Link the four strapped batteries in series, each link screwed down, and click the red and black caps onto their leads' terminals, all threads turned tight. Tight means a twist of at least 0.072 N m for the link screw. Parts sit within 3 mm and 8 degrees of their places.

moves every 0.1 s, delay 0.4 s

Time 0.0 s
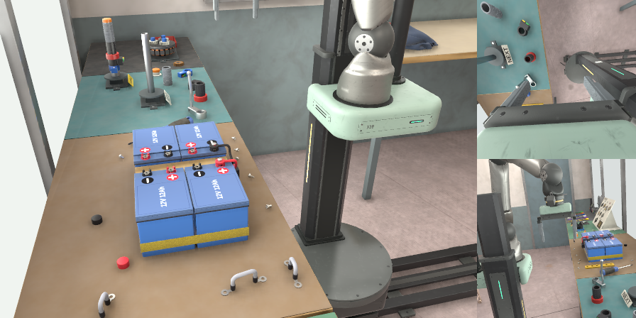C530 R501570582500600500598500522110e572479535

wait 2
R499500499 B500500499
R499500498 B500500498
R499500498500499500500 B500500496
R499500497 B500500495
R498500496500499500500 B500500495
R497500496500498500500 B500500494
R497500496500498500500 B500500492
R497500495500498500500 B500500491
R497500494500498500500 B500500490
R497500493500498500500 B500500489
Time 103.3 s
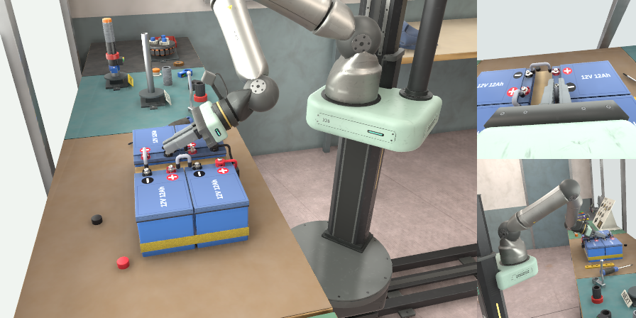C530 R463608443413544480478500598009e497527524

hold
hold
hold
R500500500
hold
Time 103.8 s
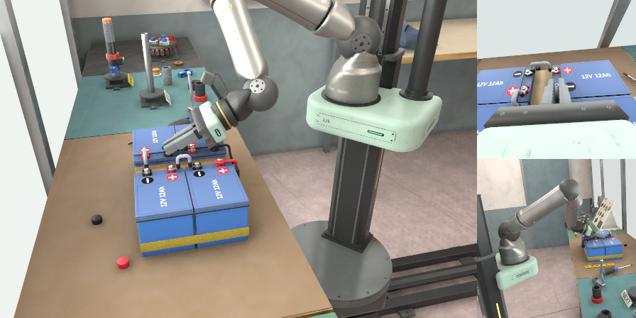C530 R463609443413545480478500597008e497527524

hold
hold
R500500500500500500510
R500500500500500500506
hold
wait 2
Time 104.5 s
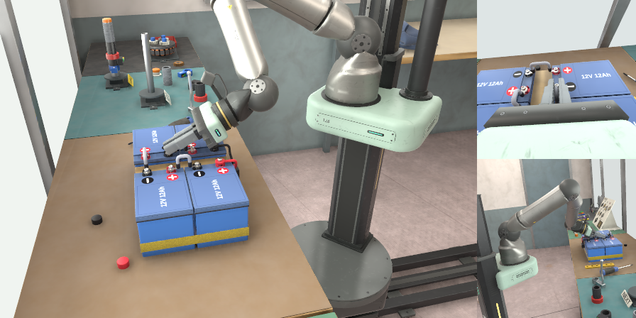C530 R463609443413545480478500598008e497527524

hold
R500496500
R500489500
R500476501e510482508
R500467504500499499504e516475515
R499471520502497497500e521471532
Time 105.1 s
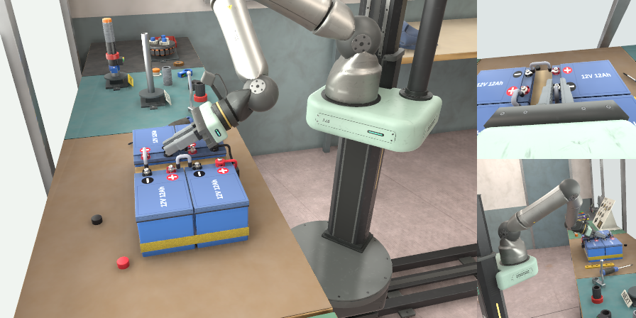C530 R463609443413545480478500598014e497527524

R498482538504495496506e525472547
R497496550504493495500e526478554
R498508553504492494505e527485556
R498512555504491493500e530490555
R498512555504491494505e533492552
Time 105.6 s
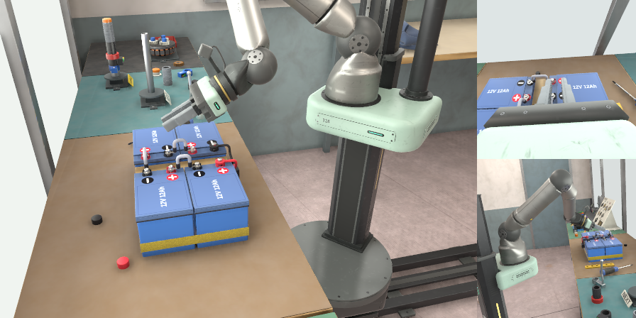C530 R463595449415548479475498597024e504516532

R498512555504491494500e535494547
R498512555504491494506e537495542
R498511555504491495500e537496537
R498512554503490494505e535504538
R497512555501491494500e534509537
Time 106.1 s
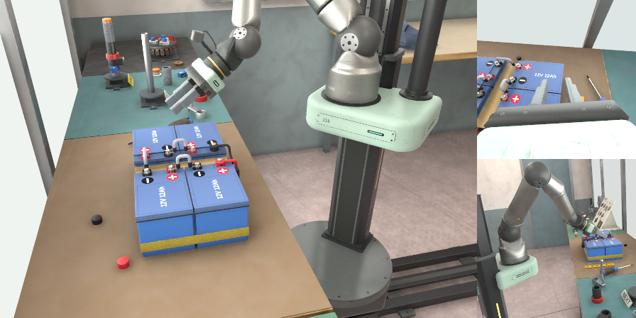C530 R462599479425559470459495591034e521508562

R498514553500493494503e529506527
R499523543499495494500e514514523
R499532531499497495500e500525523
R499532516499499497500e492529520
R500525504e490526514
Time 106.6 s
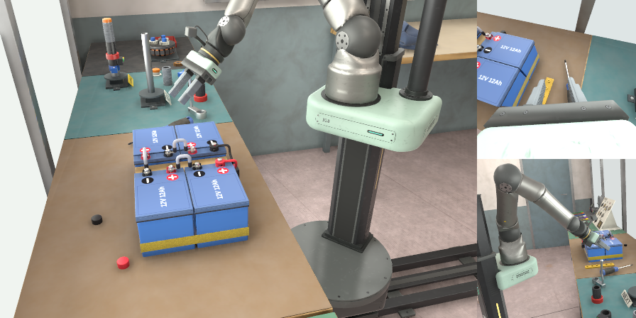C530 R461606509438568461444496582048e541508584

R500517500e493518509
R500510500e496512505
R500505499
R500503500
hold
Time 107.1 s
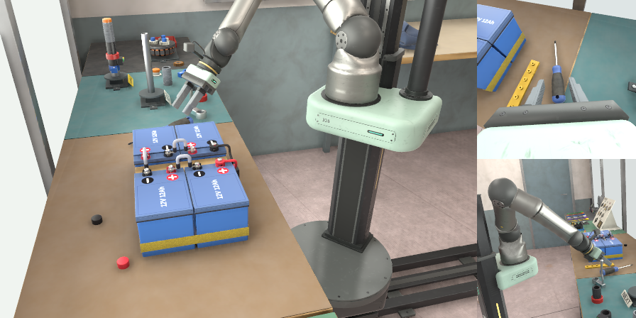C530 R460621520444571458440500580048e542520595

hold
R500500500
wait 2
R499505499500500500495
R498510499500501501493
R498517499
R499522500e493532513
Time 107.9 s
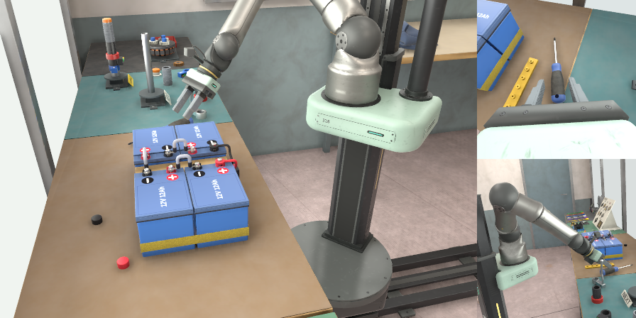C530 R460623520444571458440500580048e541524597

R499520500e495530512
R500513500e498520508
R501506499e500512505
hold
R500501500500500500460
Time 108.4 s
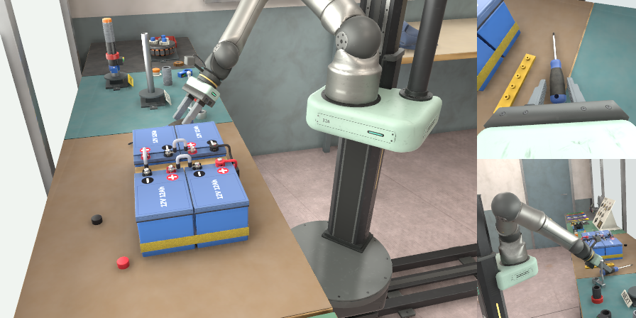C530 R460630520443571458441500581041e538534601

hold
hold
hold
hold
hold
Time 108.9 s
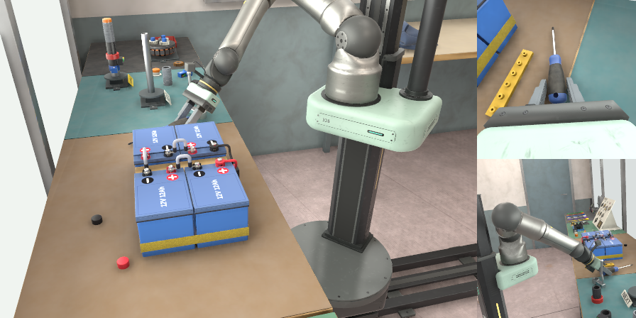C530 R460633520442570458441500581033e538541604

R500495501
R500486501
R500471499
R500460499500500499500
R500458500497503496500
R500461500493506492500
R500465499491508489500
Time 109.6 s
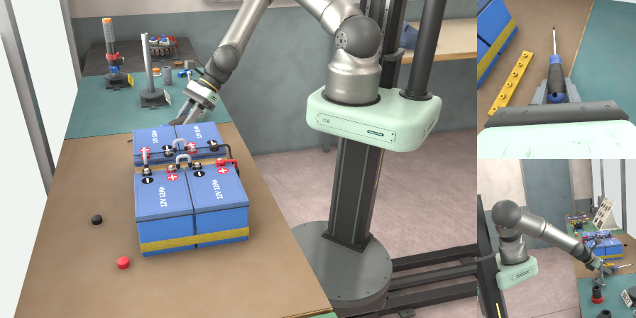C530 R460632520442570458441500581033e539537603

R500475498488512484500
R501484499484516478500e494454425
R500486499483518475500e493472439
R502487500483520472500
R502488499483523470500
